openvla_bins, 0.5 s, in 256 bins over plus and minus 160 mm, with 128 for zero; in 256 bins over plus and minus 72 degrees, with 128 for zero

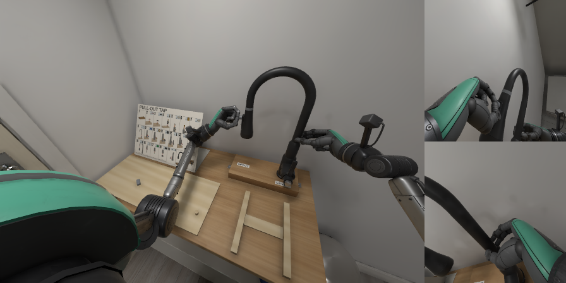R 318 -9 508, -65 0 76, 67 -47 58, 18, tips 21 29 124, 23 64 125, 5 61 124, -10 41 61, -22 40 55. L 113 -94 554, 91 12 -40, -18 97 -13, 0, tips 18 -41 105, 19 -51 106, 7 -44 65, -10 -42 58, -22 -41 53. Base. Head 32 31. Camera 1339, -5 -81 -59

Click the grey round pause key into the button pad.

128 128 128 128 128 128 10 128 128 128 128 128 128 128 128 128 128 128 128 128 128 128 122 125 129 128 128 128 0 128 128 128 128 128 128 128 127 127 128 128 127 128 128 128 128 128 128 128 128
